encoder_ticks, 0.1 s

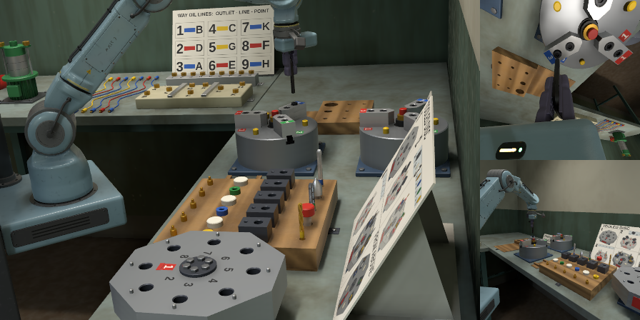R joints 13 38 2 67 -27 89 -130, 654 -120 218, 1 1 -100, -100 -5 -1, 7. Torso joints 458. Base. Camera -163 -1643 622, 37 86 -35, 90 -42 -9
2193,2486,2072,2809,1744,3055,571,7,458,0,0,2048

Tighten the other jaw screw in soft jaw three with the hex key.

2187,2490,2068,2824,1750,3029,596,0,458,0,0,2048
